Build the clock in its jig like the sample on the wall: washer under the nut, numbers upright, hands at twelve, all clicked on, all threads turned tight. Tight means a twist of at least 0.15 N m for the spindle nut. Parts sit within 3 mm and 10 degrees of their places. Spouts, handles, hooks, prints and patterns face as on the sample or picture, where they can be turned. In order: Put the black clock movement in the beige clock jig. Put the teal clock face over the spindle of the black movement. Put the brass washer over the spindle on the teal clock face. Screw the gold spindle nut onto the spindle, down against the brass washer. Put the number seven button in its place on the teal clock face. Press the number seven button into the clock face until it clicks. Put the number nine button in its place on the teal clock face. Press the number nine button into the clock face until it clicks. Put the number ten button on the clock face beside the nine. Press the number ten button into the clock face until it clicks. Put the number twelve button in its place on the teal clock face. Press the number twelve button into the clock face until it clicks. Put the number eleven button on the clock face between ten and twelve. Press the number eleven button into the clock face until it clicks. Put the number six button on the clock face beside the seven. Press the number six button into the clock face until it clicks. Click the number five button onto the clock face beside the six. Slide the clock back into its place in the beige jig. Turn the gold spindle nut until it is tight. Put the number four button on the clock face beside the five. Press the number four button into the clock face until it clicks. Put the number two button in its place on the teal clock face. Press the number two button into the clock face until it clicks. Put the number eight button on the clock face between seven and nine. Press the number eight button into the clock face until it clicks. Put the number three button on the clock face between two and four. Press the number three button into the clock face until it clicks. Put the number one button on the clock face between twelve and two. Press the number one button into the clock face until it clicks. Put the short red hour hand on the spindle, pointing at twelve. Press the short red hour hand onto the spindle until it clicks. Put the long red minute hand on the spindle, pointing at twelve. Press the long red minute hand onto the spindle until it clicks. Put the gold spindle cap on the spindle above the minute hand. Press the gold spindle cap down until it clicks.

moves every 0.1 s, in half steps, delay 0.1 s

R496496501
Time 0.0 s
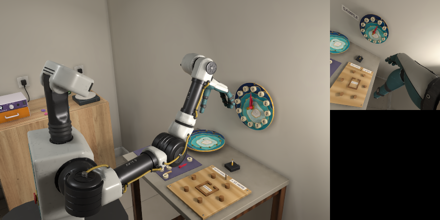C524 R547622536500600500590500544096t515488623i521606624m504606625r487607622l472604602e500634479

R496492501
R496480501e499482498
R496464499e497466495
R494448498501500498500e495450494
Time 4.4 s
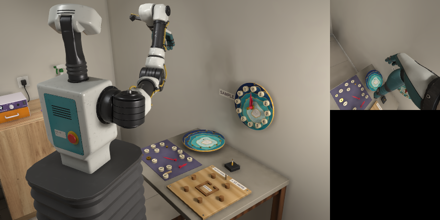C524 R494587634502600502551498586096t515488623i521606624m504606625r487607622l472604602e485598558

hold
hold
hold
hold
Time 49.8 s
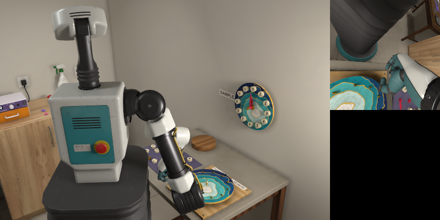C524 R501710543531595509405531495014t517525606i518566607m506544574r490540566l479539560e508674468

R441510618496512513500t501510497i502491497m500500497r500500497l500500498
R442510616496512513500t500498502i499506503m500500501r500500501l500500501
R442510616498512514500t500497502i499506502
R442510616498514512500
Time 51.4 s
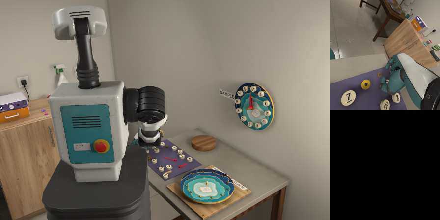C524 R463721620501600500403501523014t517527607i517568608m506543574r490540566l479539560e480654541

hold
hold
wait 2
R499498496
R500496494
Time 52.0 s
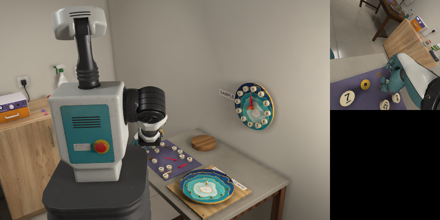C524 R463721620501600500403501523014t517527607i517568608m506543574r490540566l479539560e480654541

hold
R499496498
hold
hold
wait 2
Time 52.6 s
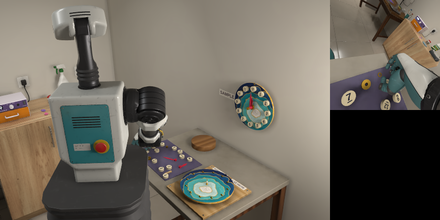C524 R463721620501600500403501523014t517527607i517568608m506543574r490540566l479539560e480655541

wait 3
R499512498499500502500
R499528496
R499536496
R499534498
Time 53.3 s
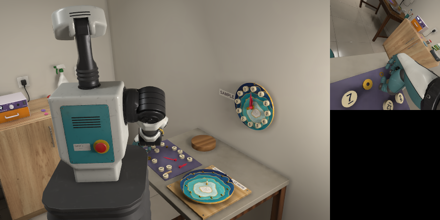C524 R463726619500600500403500523014t517527607i517568608m506543574r490540566l479539560e481653542

R499520498
R499506498
hold
hold
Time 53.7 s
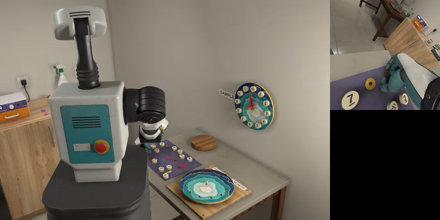C524 R463729619500600500403500523014t517527606i517568607m506543574r490540566l479539560e481652544

Rt500505500i500496501
hold
Ri500495500
R501502496500500500500i501495500
Rt500501500i501495500
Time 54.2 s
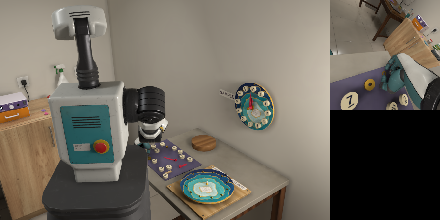C524 R462729620499600500403499523008t517531606i518565608m506543574r490540566l479539560e481651544

R502500494t500501500i501495500
Rt499496500i500495500
Rt500496500i500495500
hold
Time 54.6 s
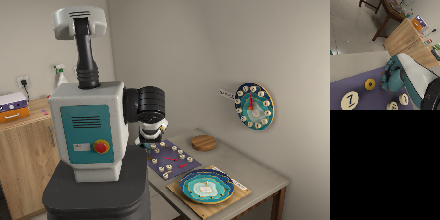C524 R462729619499600500403499523006t517531606i518560607m506543574r490540566l479539560e481652544

Ri500495500
hold
Ri501495500
Ri501495500
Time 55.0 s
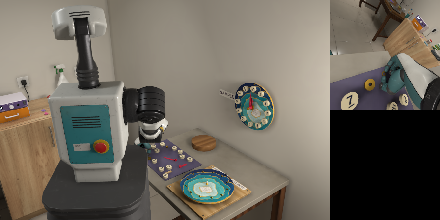C524 R462729620499600500403499523006t518529606i519556608m506543574r490540566l479539560e481652544

hold
Rt500502499i500499499
Rt500505499i500497498m500500497r500500497l500500498
Rl501500497
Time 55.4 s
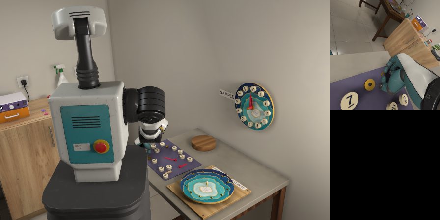C524 R462729620499600500403499523005t518529606i519554608m506543574r490540566l479539560e481652544

R501498496m500500497r500500497
R499496498m500500497r500500497l501501497
R499490498m500500497r500500497
R499484496t500501498i501496498m500500497r500500497l500500498
